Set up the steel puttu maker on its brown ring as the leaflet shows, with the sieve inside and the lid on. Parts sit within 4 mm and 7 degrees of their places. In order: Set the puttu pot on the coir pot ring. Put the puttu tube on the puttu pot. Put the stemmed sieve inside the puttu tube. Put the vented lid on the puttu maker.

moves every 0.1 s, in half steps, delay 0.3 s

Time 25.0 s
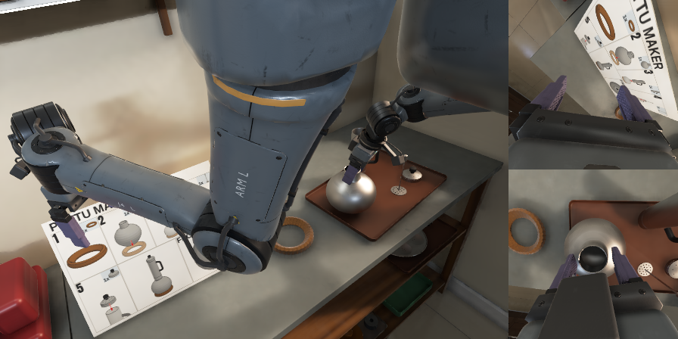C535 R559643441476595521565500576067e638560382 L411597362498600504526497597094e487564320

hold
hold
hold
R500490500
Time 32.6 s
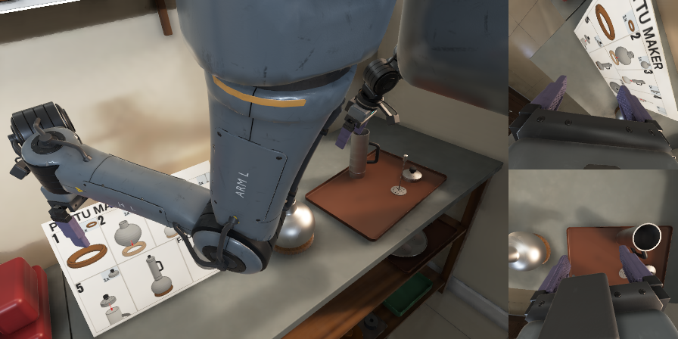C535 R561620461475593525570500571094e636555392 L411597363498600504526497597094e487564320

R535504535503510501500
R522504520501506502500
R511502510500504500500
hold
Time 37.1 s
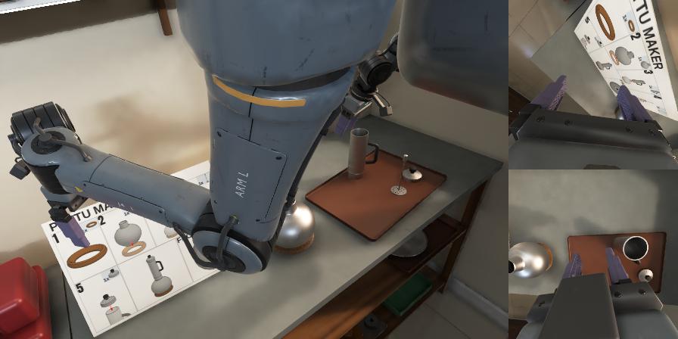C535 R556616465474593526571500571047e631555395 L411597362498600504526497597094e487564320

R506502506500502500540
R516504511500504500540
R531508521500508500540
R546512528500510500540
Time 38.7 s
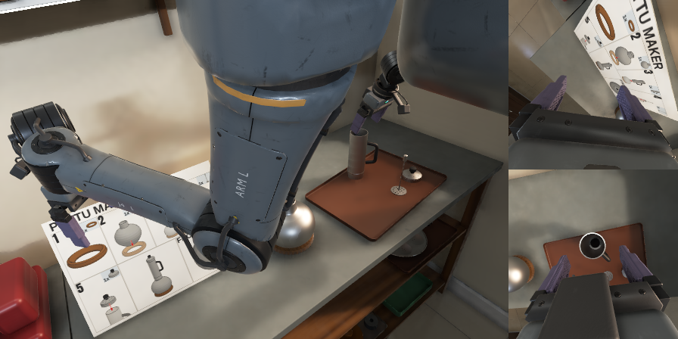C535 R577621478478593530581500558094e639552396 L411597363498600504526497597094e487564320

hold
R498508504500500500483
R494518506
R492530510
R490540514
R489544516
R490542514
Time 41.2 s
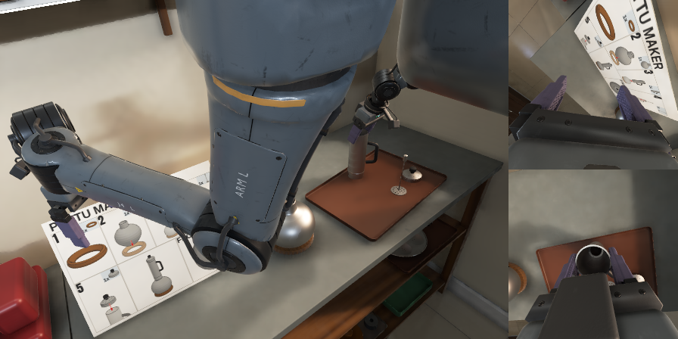C535 R573633482478593530581500558057e631552399 L411597362498600504526497597094e487564320

R445452445500484500500
R436452438500484500500
R432452436500482500500
R432450436500482500500
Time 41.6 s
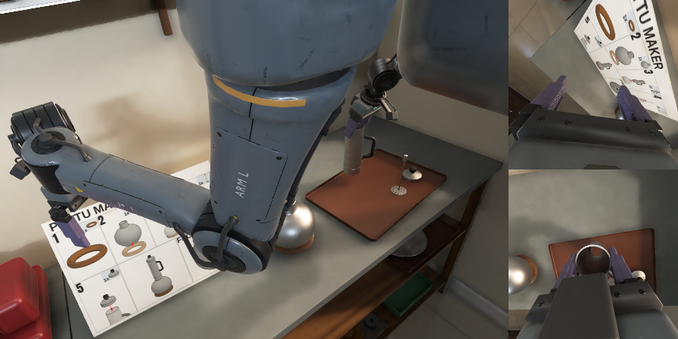C535 R567624475477593529577500563057e633553397 L411597362498600504526497597094e487564320

R432450436498482501500
R432450436498482501500
R432448436500482500500
R431448434500482500500e453504501
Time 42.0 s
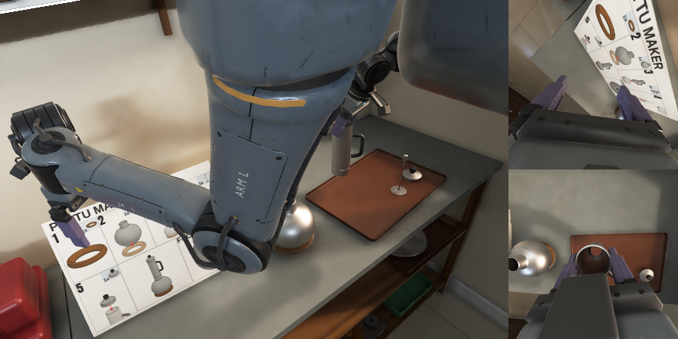C535 R552613461473593526569500573057e630556394 L411597362498600504526497597094e487564320

R431450434501482502500e458492516
R433450438501482502500e480466552
R437452440498482501500e496438585
R439456439497482499500e488426587
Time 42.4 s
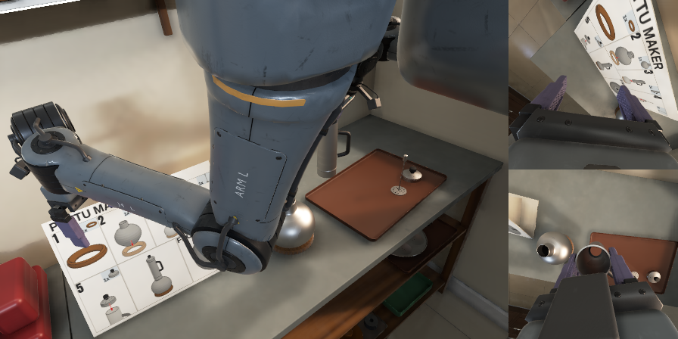C535 R537602446470593522558500581057e620558393 L411597362498600504526497597094e487564320

R435460432499482498500e470432570
R433470429500482500500e457442552
R431480430500482500500e450448540
R439492439499484498500e449454532
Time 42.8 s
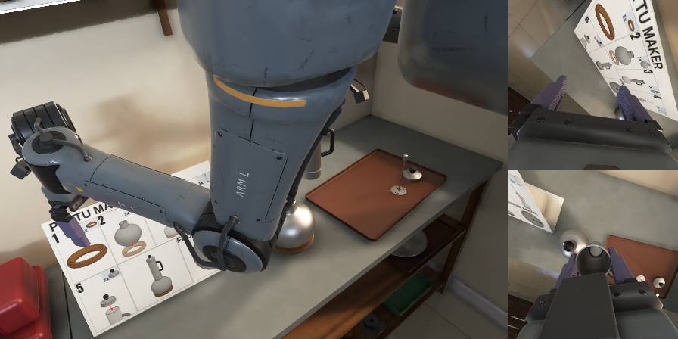C535 R523592433467593518547500588057e617547407 L411597363498600504526497597094e487565320

R451498451498488501500e458460524
R467502466498492501500e472474515
R479500478500494500500e479482508
R489500490e490490504
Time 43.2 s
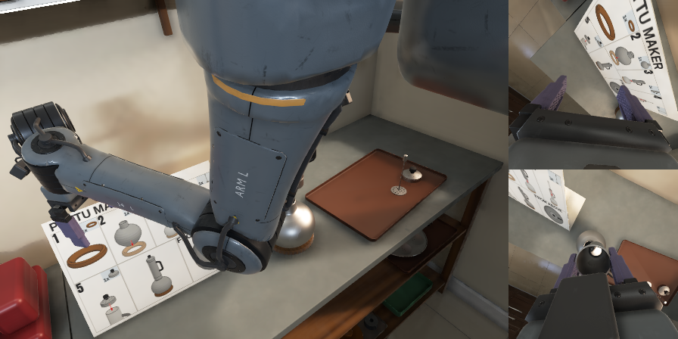C535 R509589418465593513536500593057e606536416 L411597362498600504526497597094e487564320

hold
hold
R500498500
hold
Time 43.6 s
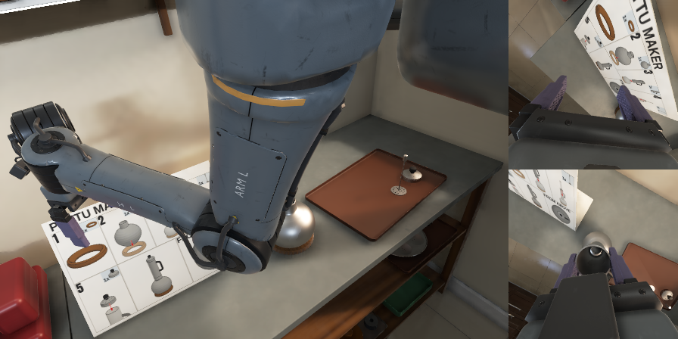C535 R505589414465593512532500595057e602531418 L411597363498600504526497597094e487564320

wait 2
R500510500
R500524500e504498502
R500536500
R499536503
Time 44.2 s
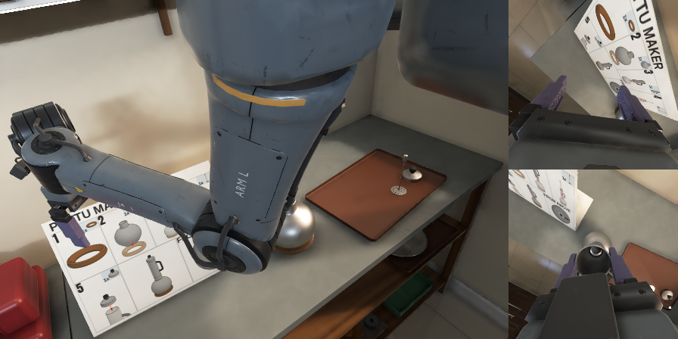C535 R505589414465593512532500595057e602531418 L411597362498600504526497597094e487564320

R500530500
R503524501
R503522501
R502524499
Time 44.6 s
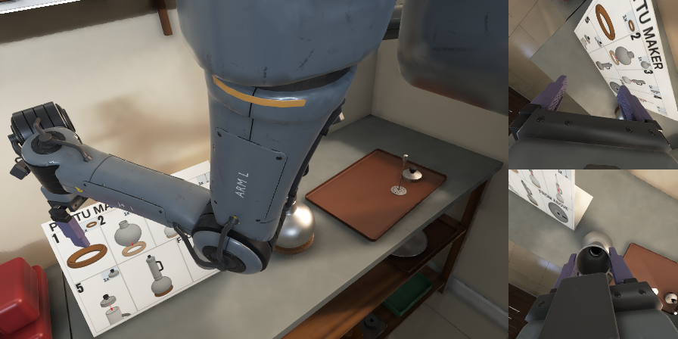C535 R505597414465593512532500595057e603533418 L411597362498600504526497597094e487564320

R502522499
R502518499
R500508500
R500502500
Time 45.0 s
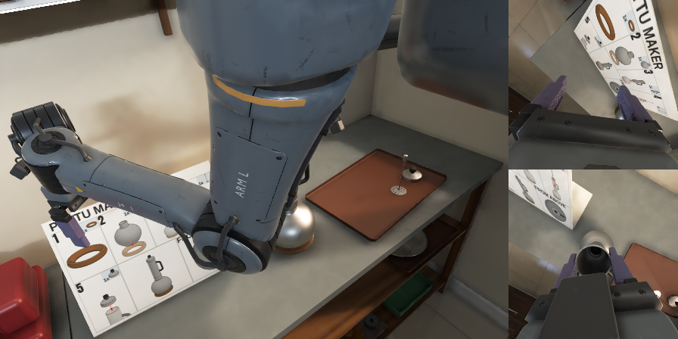C535 R506603414465593512532500595057e604535416 L411597362498600504526497597094e487564320

R500500500
hold
hold
R500502500500500500519
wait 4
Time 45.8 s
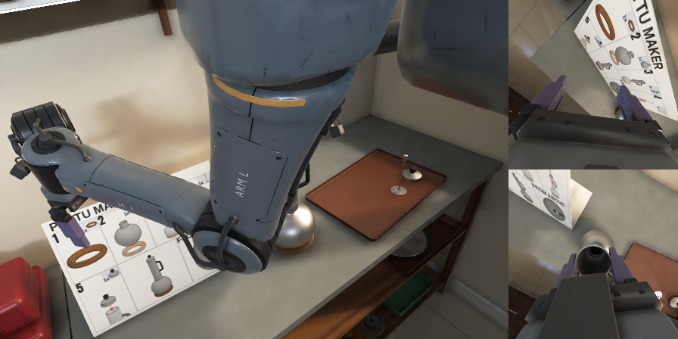C535 R506604414465593512532500595057e604536416 L411597363498600504526497597094e487564320

hold
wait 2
R503488498
R510476496
R517456497
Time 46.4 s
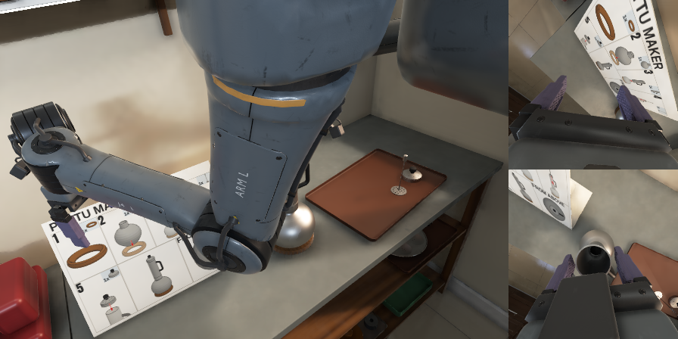C535 R506605414465593512532500595076e604536416 L411597362498600504526497597094e487564320

R528442497500500500476e514476519
R542450503500504500500e527462528
R554468511497510499500e542452533
R569498524497516499500e562462525
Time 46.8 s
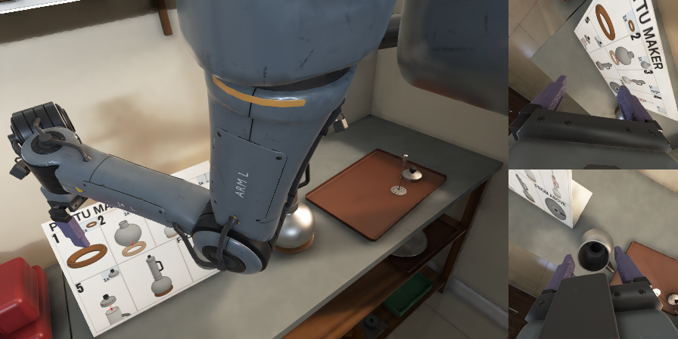C535 R508599413465593512532500595076e606535417 L411597362498600504526497597094e487564320

R579522533496518500500e581486506
R587536538496520500500e592502493
R589540541498522501500e592512481
R587540542498524501500e590512475
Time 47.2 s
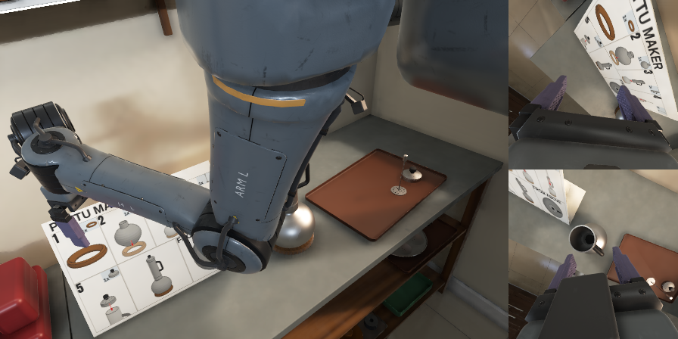C535 R519592416465593514539501592064e615526423 L411597363498600504526497597094e487564320

R587540542498522501500e586502475
R587540542498522501500e580494477
R589540541499522498500e572490476
R591540540497522495500e556488480
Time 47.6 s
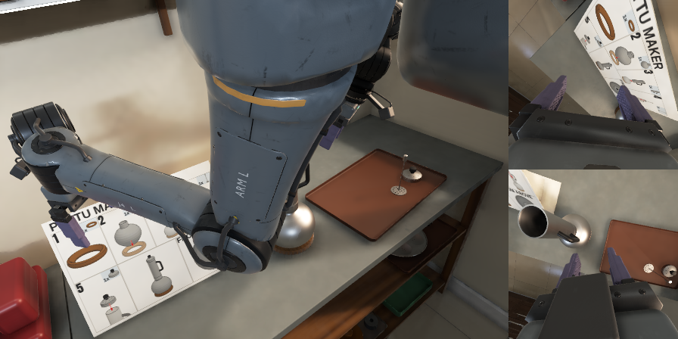C535 R539601425467593517554503584052e635528420 L411597362498600504526497597094e487564320

R591540540492522491500e541486486
R591540538487522487500
R590540536482522483500
R590540536480522482500
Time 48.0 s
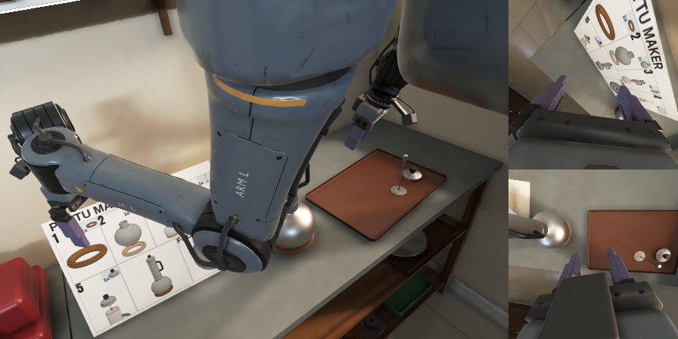C535 R559610434472594521568504574052e651526415 L411597362498600504526497597094e487564320

R589540534480522482500
R589540534482522483500
R584536533484520486500
R573530530489518490500
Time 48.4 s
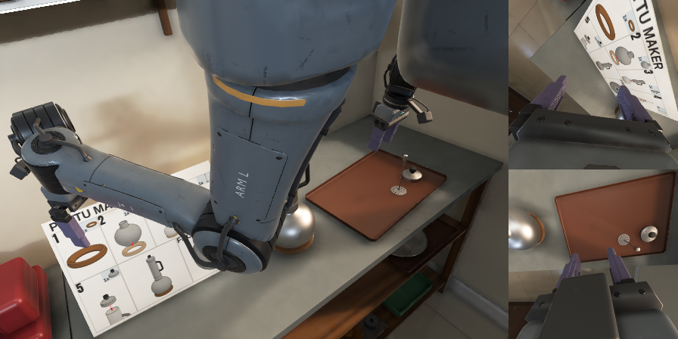C535 R579619443486598512579504561052e655524414 L411597362498600504526497597094e487564320

R558524525494514494500
R538518516497510495500
R522510510
R508504505
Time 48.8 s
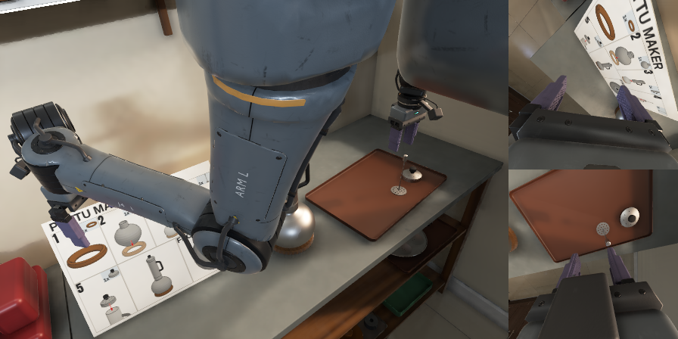C535 R597627450498600501588501547052e654524414 L411597363498600504526497597094e487564320

R503502501
hold
R500500500500502500500
hold
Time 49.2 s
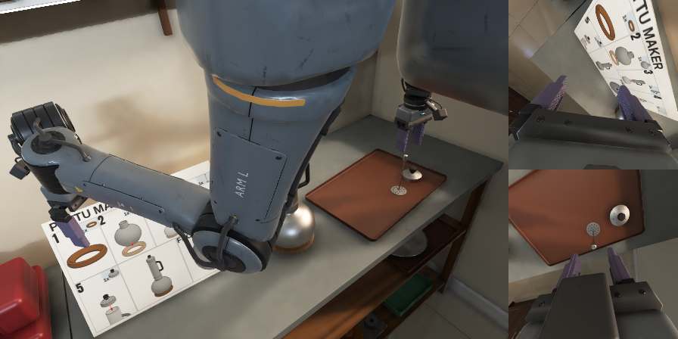C535 R603629453500600500590500543052e655524414 L411597362498600504526497597094e487564320

hold
hold
R500512500500500500480e493500504
R499526503
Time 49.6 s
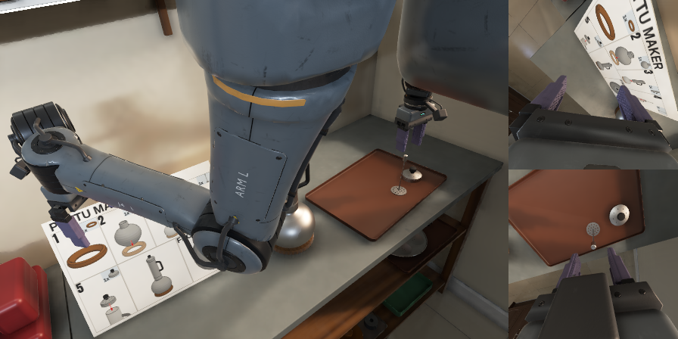C535 R603629453500600500591500542052e655525414 L411597363498600504526497597094e487564320

R499540503
R499550503
R499542503
R499526503
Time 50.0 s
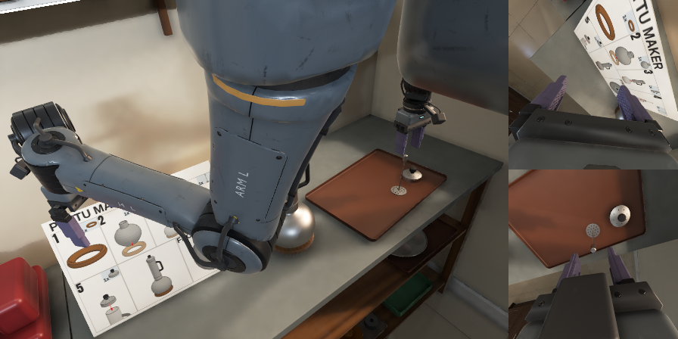C535 R603633453500600500591500542052e653525414 L411597363498600504526497597094e487564320

R501512502
hold
hold
R502500499500500500468
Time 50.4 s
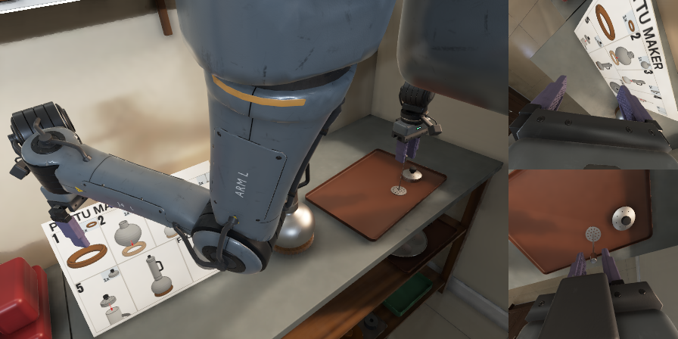C535 R603641454500600500591500542032e649529413 L411597362498600504526497597094e487564320

hold
R500500500
hold
hold
hold
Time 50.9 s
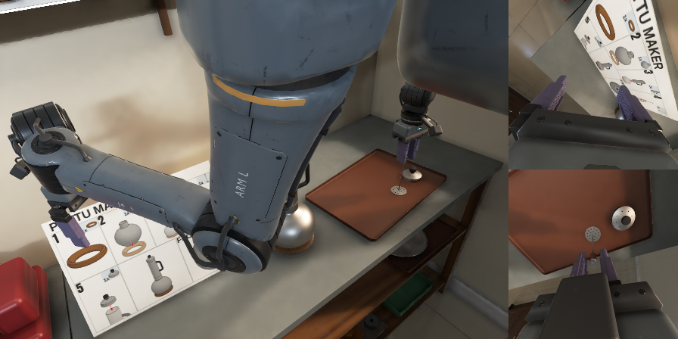C535 R603641453500600500591500542020e649530413 L411597362498600504526497597094e487564320

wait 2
R500488500
R497474499500498500500
R485458495500496500500
R466444486500492500500
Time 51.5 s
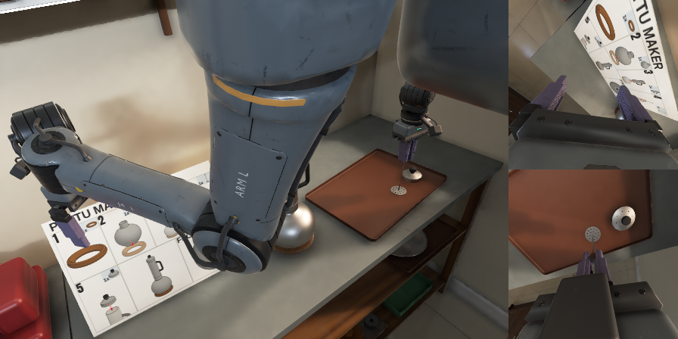C535 R603641453500600500591500542011e649530413 L411597362498600504526497597094e487564320

R447434479500486500500
R435430474499484498500
R428430471499482498500e476482522
R426428471500482500500e471480525
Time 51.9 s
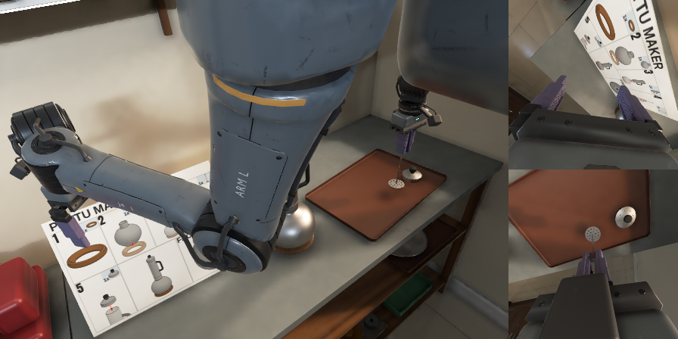C535 R598631451500600500588500547011e651526414 L411597362498600504526497597094e487564320

R428426471498482501500e463468532
R427428470498482501500e456454539
R427428472500482500500e448444541
R427428470499482498500e443438540
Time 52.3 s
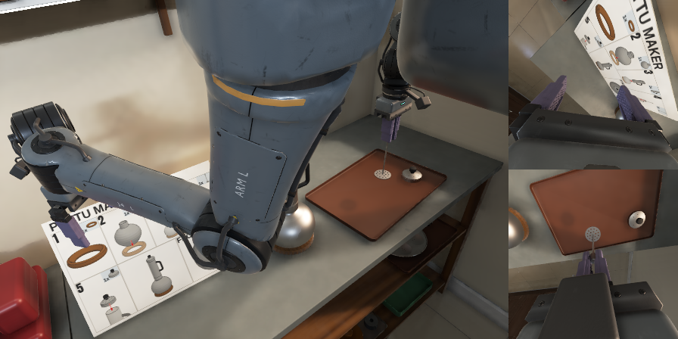C535 R582615445500600501581500558011e647522418 L411597362498600504526497597094e487564320

R427426470497482499500e440432537
R428426471498482501500e436424533
R428428471500482500500e430418527
R428428471500482500500e427416519
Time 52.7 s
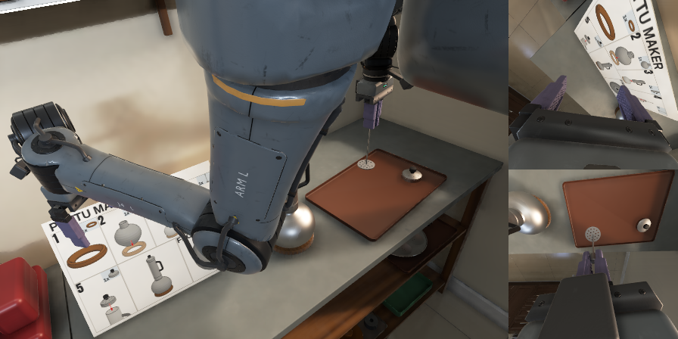C535 R566598438500600500572500569011e636511427 L411597362498600504526497597094e487564320

R427426470500482500500e425412511
R427426470500482500500e423410501
R427428470500482500500e422404492
R428428471497482499500e424406483
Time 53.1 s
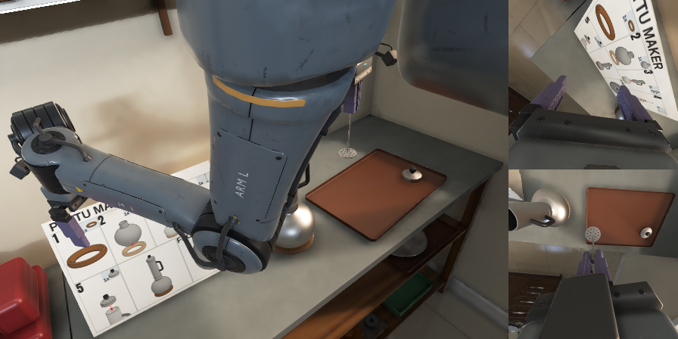C535 R550582432500600500562500578011e621493433 L411597363498600504526497597094e487565320

R426430471498482501500e423414475
R420436469500482500500e424428469
R416452467500480500500e422458468
R414468464500480500500e422482468
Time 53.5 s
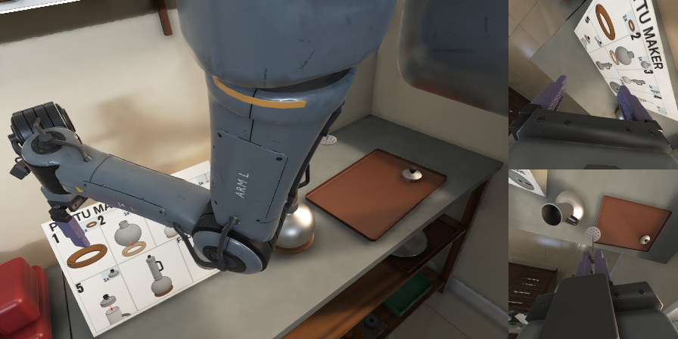C535 R534566425500600500550500586011e604472431 L411597363498600504526497597094e487565320

R422484468500484500500e428498471
R437496473500488500500e442502475
R456502482501492502500e461502482
R475504490501496502500e477502489
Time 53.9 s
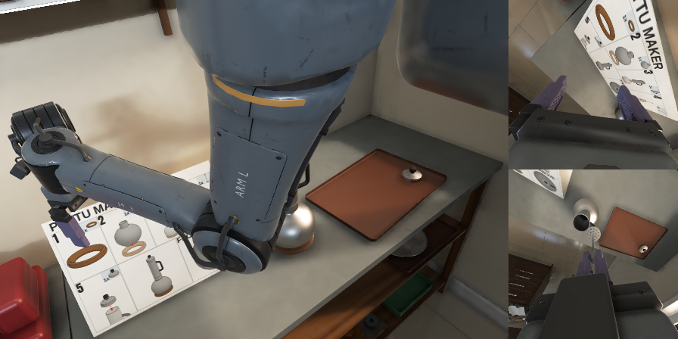C535 R515557417501600500537500593011e586462424 L411597363498600504526497597094e487564320

R488502496
hold
hold
hold
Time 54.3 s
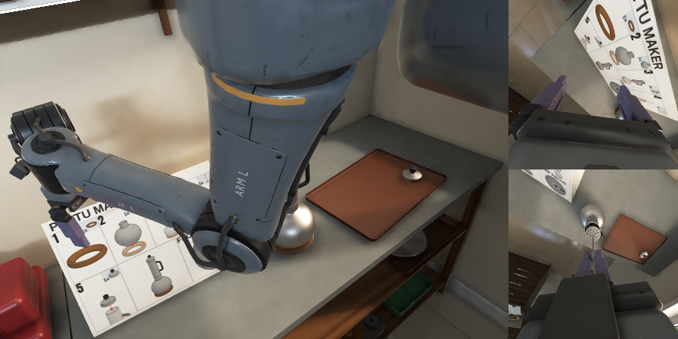C535 R507557414500600500533500595011e577462420 L411597363498600504526497597094e487564320

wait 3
R500508500
R500520500
R500530500
R501536502
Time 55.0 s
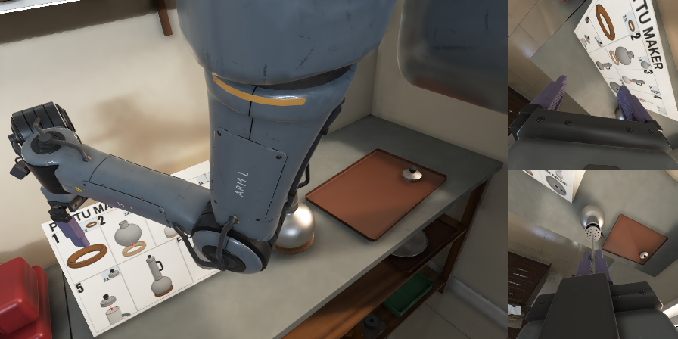C535 R507557414500600500533500595011e576462420 L411597362498600504526497597094e487564320

R501532502
R500522500498500501500
R500516500
R500512500
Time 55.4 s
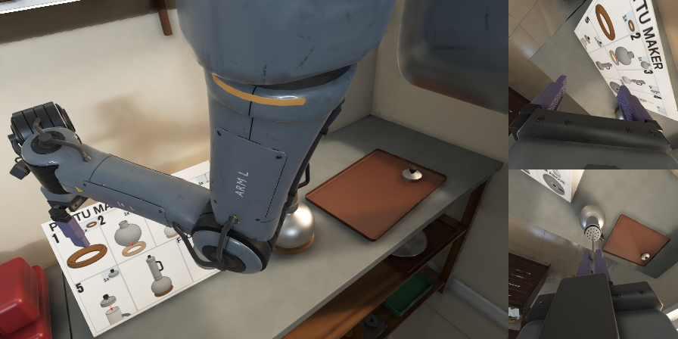C535 R507564414500600500532500595011e575466420 L411597362498600504526497597094e487564320

R500506500
hold
hold
R500510500
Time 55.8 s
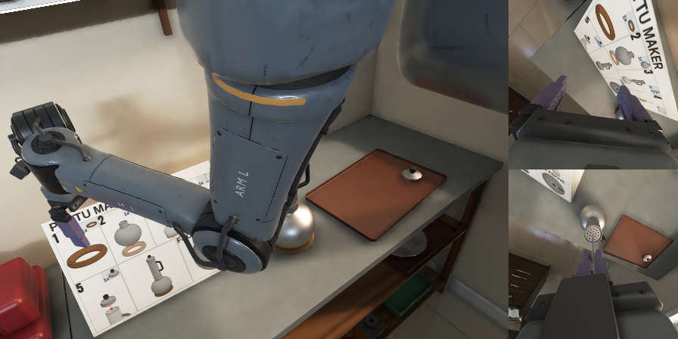C535 R507567414500600499532501595011e575469421 L411597362498600504526497597094e487564320

R500522500
R499540498
R500556500
R500570500e486536497
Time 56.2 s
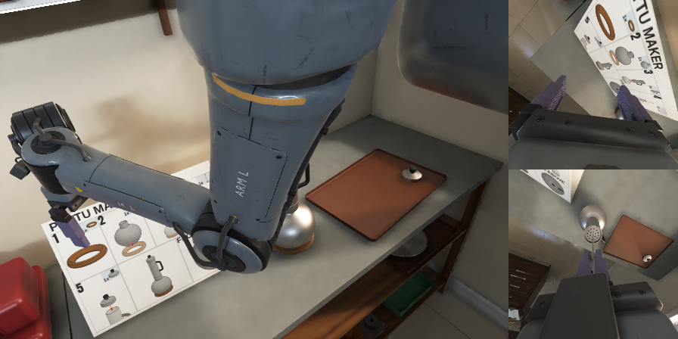C535 R507569414500600499532501595011e575470421 L411597363498600504526497597094e487564320

R500574500
R499574498
R502572499
R500564500
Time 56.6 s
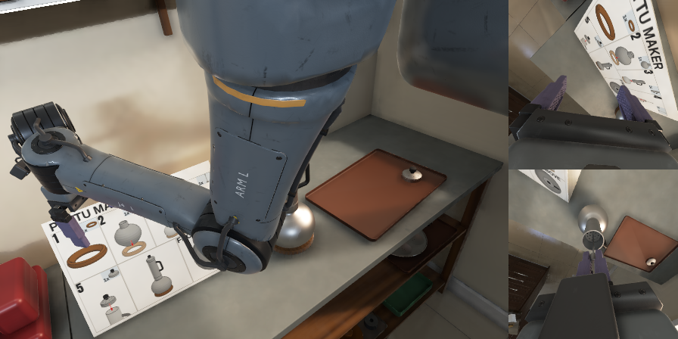C535 R507582414500600499532501595011e573477421 L411597362498600504526497597094e487565320

R500550500
R500538500
R500532500
R500524500
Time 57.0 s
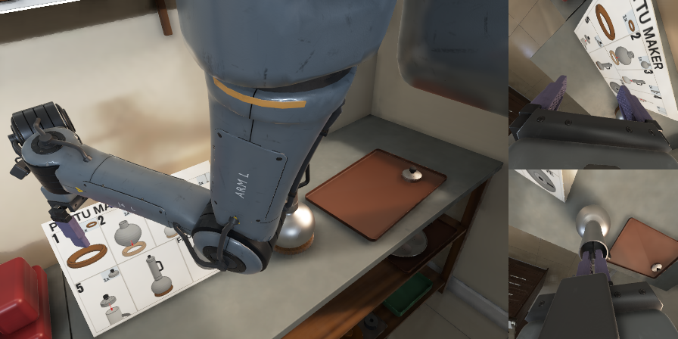C535 R507597414500600499532501595011e570487419 L411597362498600504526497597094e487565320

R500518500
R500510500
hold
hold
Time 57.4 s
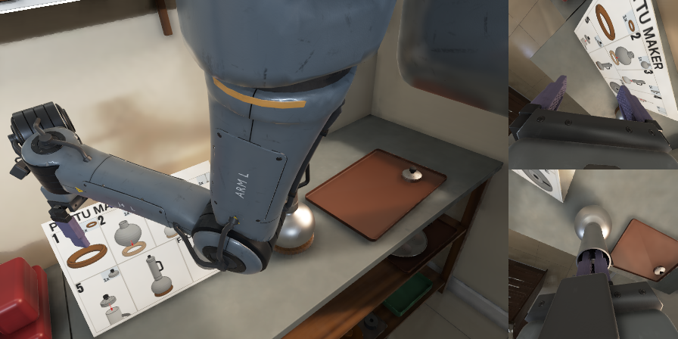C535 R507604414500600499532501595011e569493418 L411597362498600504526497597094e487565320

R500502500500500500510
R500502500500500500506e496494498
hold
hold
hold
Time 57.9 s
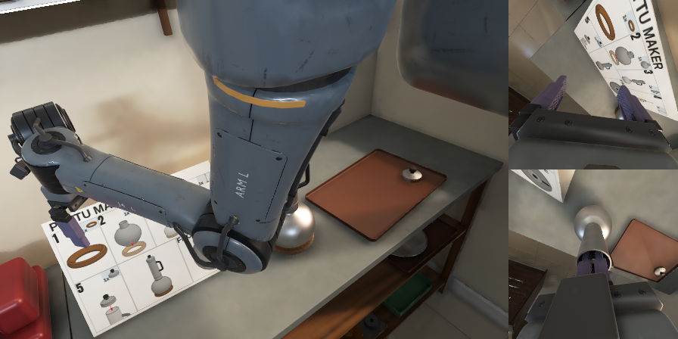C535 R507604414500600499532501595011e568493418 L411597363498600504526497597094e487565320

hold
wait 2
R500488500
R500472500
R501452502
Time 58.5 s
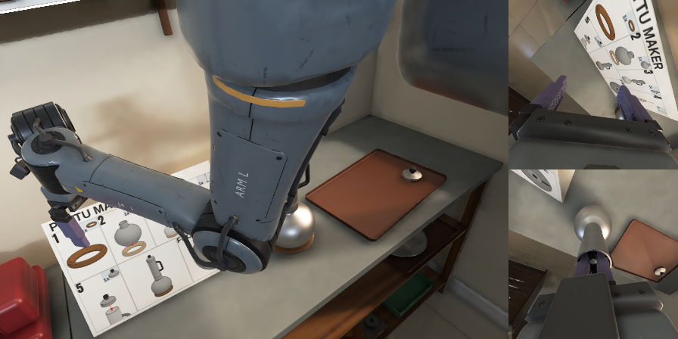C535 R507605414500600499532501595017e568493418 L411597362498600504526497597094e487565320

R501436502
R505432504
R511442507500504500540
R529472513501508502540e532470518
